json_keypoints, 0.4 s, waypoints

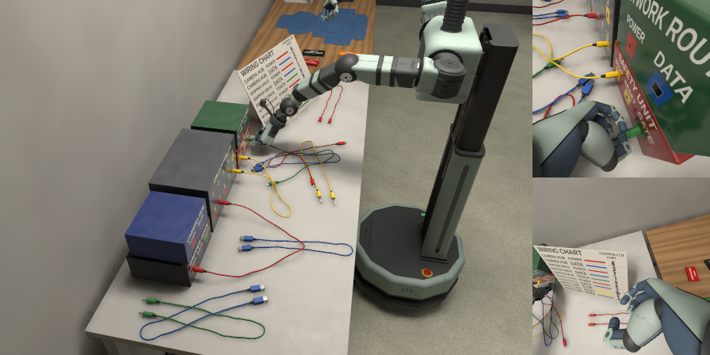R 479 -311 1158, -11 84 -53, 65 -35 -68, 14, tips 14 20 90, 14 58 91, 5 37 62, -8 34 56. L 699 152 836, 71 -37 -60, 3 -84 54, 0, tips 12 -34 88, 19 -44 90, 6 -37 58, -8 -35 52. Base. Camera 339 1552 1867, 17 -74 -65, -98 -21 -1
{"right": {"points": [492.2, -412.0, 1221.7, 468.2, -305.3, 1169.4, 490.5, -317.3, 1146.1], "thumb": [13.7, 20.4, 90.3], "index": [14.2, 58.2, 91.5], "middle": [5.3, 36.6, 62.0], "ring": [-8.3, 33.7, 55.9]}, "left": {"points": [614.3, 196.5, 908.9, 699.3, 143.8, 841.8, 698.8, 160.6, 830.9], "thumb": [11.9, -34.2, 88.2], "index": [18.7, -43.6, 90.2], "middle": [5.5, -36.5, 57.7], "ring": [-8.4, -34.8, 51.5]}, "base": [0.0, 0.0, 0.000]}

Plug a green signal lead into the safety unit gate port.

{"right": {"points": [492.6, -411.8, 1221.7, 468.3, -305.0, 1169.5, 491.0, -317.3, 1145.7], "thumb": [13.7, 20.3, 90.3], "index": [13.6, 58.2, 91.7], "middle": [5.6, 36.3, 62.6], "ring": [-7.9, 34.1, 55.5]}, "left": {"points": [612.9, 197.2, 911.7, 697.6, 145.0, 843.8, 697.0, 161.8, 833.0], "thumb": [13.7, -32.7, 89.7], "index": [16.7, -44.9, 91.0], "middle": [5.5, -36.5, 58.6], "ring": [-8.4, -34.3, 51.9]}, "base": [0.0, -0.7, 0.000]}
